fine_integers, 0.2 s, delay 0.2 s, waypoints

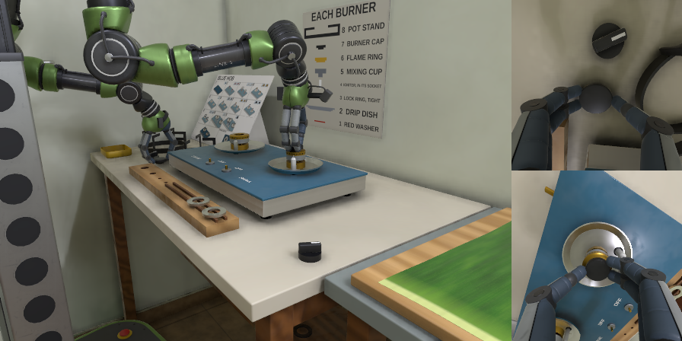R 421 -396 943, -1 0 -100, -93 -38 1, 28, tips 0 -23 145, 12 22 147, -12 22 147. L 336 114 843, 0 0 -100, 99 -14 0, 41, tips 0 29 145, 12 -29 146, -12 -28 146. Base. Camera -264 -991 1131, 65 71 -27, 73 -69 -3
42143,-39636,94254,26036,-17515,-105,2815,0,-2305,14520,1152,2195,14664,-1152,2245,14664,33556,11382,84266,23706,20604,11,4066,0,2911,14501,1152,-2894,14643,-1151,-2836,14629,0,0,0

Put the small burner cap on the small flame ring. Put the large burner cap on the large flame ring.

42151,-39427,95605,26048,-17521,-105,3606,0,-2737,14529,1152,2619,14672,-1152,2656,14674,35604,7338,92473,23741,20525,50,2605,0,1953,14236,1151,-2023,14458,-1151,-1975,14437,-4,13,1
